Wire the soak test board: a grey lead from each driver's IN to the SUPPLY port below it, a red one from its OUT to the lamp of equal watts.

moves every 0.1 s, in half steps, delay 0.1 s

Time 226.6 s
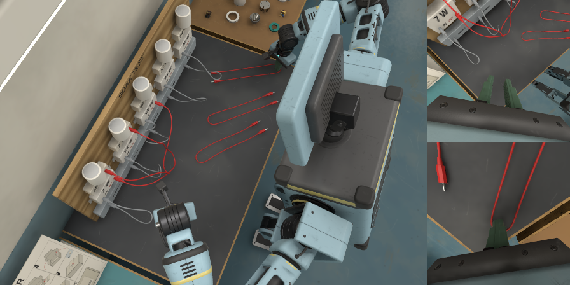C567 R573858485496600497437500578000e639763490 L474788315493596529598500522024e509753231

R554500483
R544500485
R531502490
R513494495
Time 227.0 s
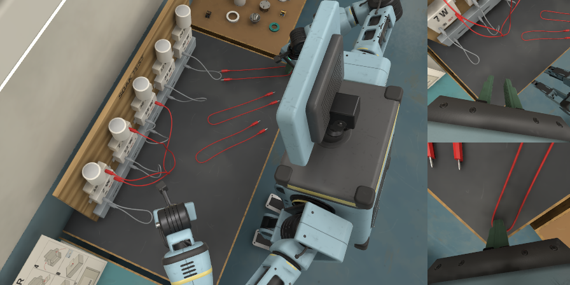C567 R583858482496600497437500578000e649760486 L474788315493596529598500522024e509753231

R497482497e513502495
R478464500
R460448501
R445442502
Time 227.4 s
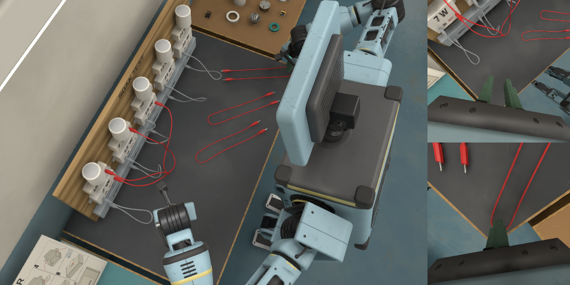C567 R581852482496600497437500578000e651760485 L474788315493596529598500522024e509753231

R435442504
R439452504
R457468504
R477484502
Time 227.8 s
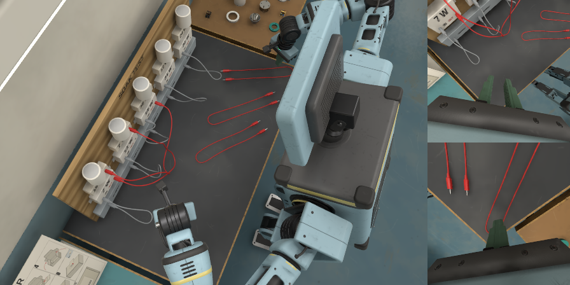C567 R568840482496600497437500578000e644761488 L474788315493596529598500522024e509753231

R491494499
hold
R500500500
hold
R501494502500500500524
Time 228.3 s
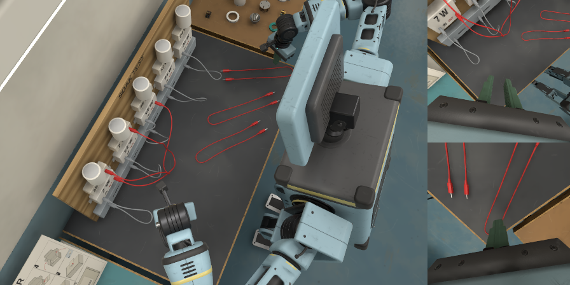C567 R567839482496600497437500578000e642761489 L474788315493596529598500522024e509753231

R500482500
R500462500
R498440501
R500428500
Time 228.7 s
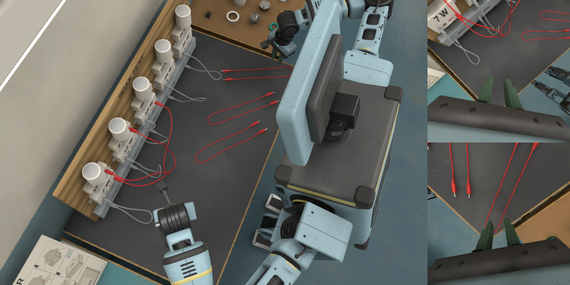C567 R567833482496600497437500578024e643761488 L474788315493596529598500522024e509753231

R500426500
R501436502
R498456501
R498476501
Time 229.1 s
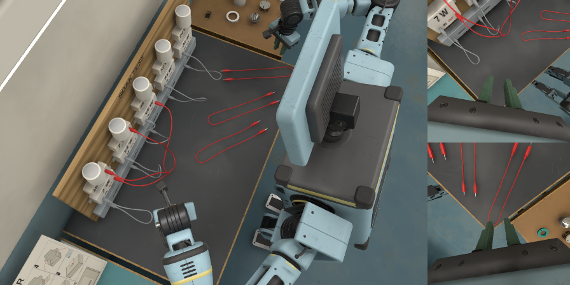C567 R567818482496600497437500578024e646759487 L474788315493596529598500522024e509753231

R498490501
R500498500
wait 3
R496500501503500501500
R493500503
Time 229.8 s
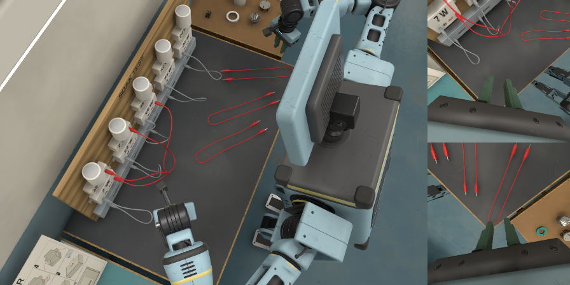C567 R567816482496600496437501578024e645759487 L474788315493596529598500522024e509753231

R487498505503502501500
R479498508503504503500
R473498508504504505500
R469500508505506507500
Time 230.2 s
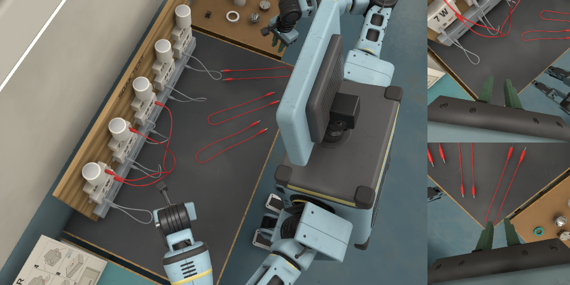C567 R564816483495600499438498579024e643759488 L474788315493596529598500522024e509753231

R462500508505506509500
R455500507505506509500
R450502504504506509500
R447504501502508512500
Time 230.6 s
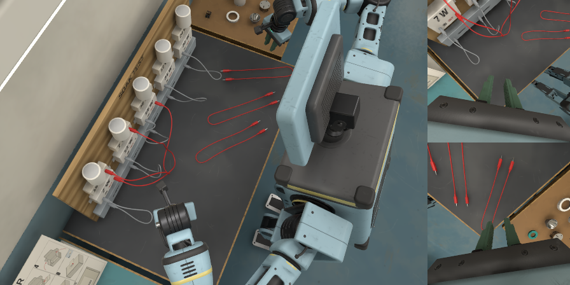C567 R556815485489599503442491581024e638759490 L474788315493596529598500522024e509753231

R445506498501508513500e469508508
R444508494497510514500e469514508 Le503496501
R441510493495510515500e470520505
R443512492496512517500e471538503
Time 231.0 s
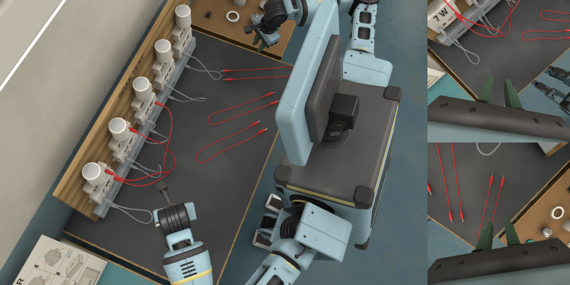C567 R543817485481598504449487585024e630761493 L474789315494596528598500522024e509753231

R444516489492514518500e475544501
R442520488489516517500e472550500
R449518490489516517500e478542498
R456516491489516517500e488536496
